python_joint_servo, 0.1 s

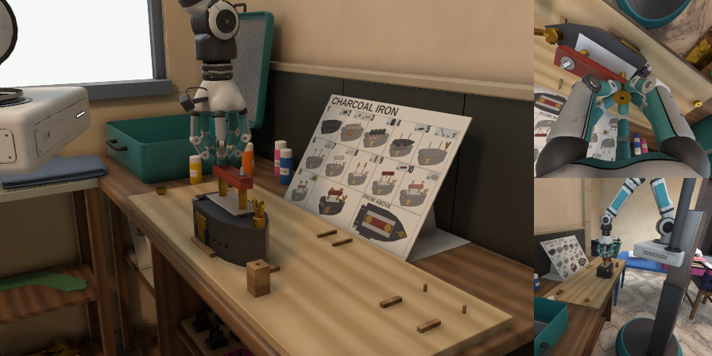R joints -31 18 129 -1 33 -61, 405 203 189, 1 0 -100, -3 100 -1, 20, tips 0 -19 145, 17 -6 146, 11 12 146, -10 15 146, -19 -4 146. Torso joints 768. Base. Camera 398 -746 428, 10 95 -29, 99 -10 -1
arm.servo_j([-0.533, 0.310, 2.257, -0.012, 0.570, -1.059])
arm.gripper.move(0.020)
arm.move_thumb(0.000, -0.019, 0.145)
arm.move_index(0.017, -0.006, 0.146)
arm.move_middle(0.011, 0.012, 0.146)
arm.move_ring(-0.010, 0.015, 0.146)
arm.move_little(-0.019, -0.004, 0.146)
torso.move(0.768)
base.move(0.000, 0.000, 0.000)

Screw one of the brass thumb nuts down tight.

arm.servo_j([-0.532, 0.308, 2.255, -0.014, 0.578, -0.613])
arm.gripper.move(0.005)
arm.move_thumb(0.000, -0.004, 0.137)
arm.move_index(-0.008, 0.003, 0.130)
arm.move_middle(-0.004, -0.005, 0.131)
arm.move_ring(0.004, -0.006, 0.130)
arm.move_little(0.007, 0.000, 0.130)
